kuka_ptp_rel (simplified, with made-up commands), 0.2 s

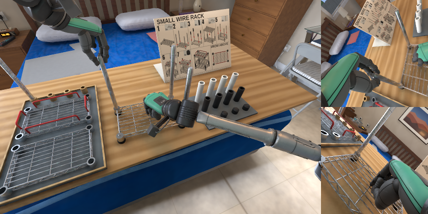R joints 65 28 -82 99 -159 35 -134, 525 99 233, 28 28 -92, 64 66 40, 0, tips 21 44 80, 17 50 125, 6 44 74, -10 40 66, -22 38 60. L joints 134 64 -117 105 95 -56 18, 544 243 445, 0 1 -100, -92 39 0, 5, tips 14 -38 124, 24 -62 126, 5 -53 125, -10 -42 57, -22 -41 52. Torso joints 232. Base. Head 6 39. Camera 142 9 683, 68 8 -73, 10 -100 -1

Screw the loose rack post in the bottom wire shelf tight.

L: PTP_REL {A1 -6.70, A2 -1.66, A3 6.04, A4 -9.09, A5 16.75, A6 -3.86, A7 -31.80}
L: GRIP(0.0)
L: SET_middle({middle_x 0.9, middle_y -1.2, middle_z 0.5})
L: SET_little({little_x -0.6, little_y -1.7, little_z -1.6})
